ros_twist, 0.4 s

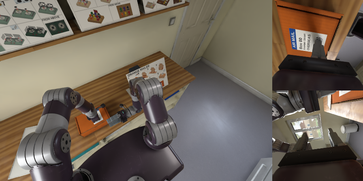R 312 -15 175, 0 100 0, 1 0 -100, 70. L 430 58 85, 7 -2 -100, -100 1 -7, 0. Base. Head -32 54. Camera 2 -39 916, 49 -30 -81, -52 -85 0

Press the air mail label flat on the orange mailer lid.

right_twist: {linear: {x: 0.002, y: 0.000, z: -0.001}, angular: {x: 0.00, y: 0.00, z: 0.00}}
right_gripper: {position: 0.070}
left_twist: {linear: {x: 0.002, y: 0.003, z: 0.054}, angular: {x: 0.01, y: 0.01, z: 0.00}}
left_gripper: {position: 0.040}
cmd_vel: {linear: {x: 0.000, y: 0.000}, angular: {z: 0.000}}
head: {pan: 0.00, tilt: 0.00}
